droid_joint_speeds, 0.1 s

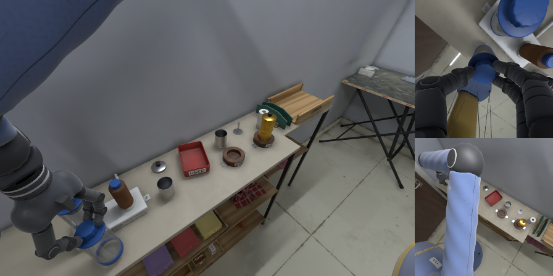R joints 116 -13 -121 91 -53 26 -107, 660 294 179, -1 -1 -100, 53 -85 1, 30, tips 0 -27 176, 15 25 178, -15 26 178. Torso joints 784. Base. Camera 333 200 620, 55 -50 -68, -68 -73 -1

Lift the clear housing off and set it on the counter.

[-0.05, -0.01, -0.03, -0.01, 0.02, -0.04, 0.00, 0.90, 0.000, -0.053, 0.029, 0.000, 0.035, 0.015, 0.000, 0.045, 0.020, -0.001, 0.000, 0.000, 0.00]
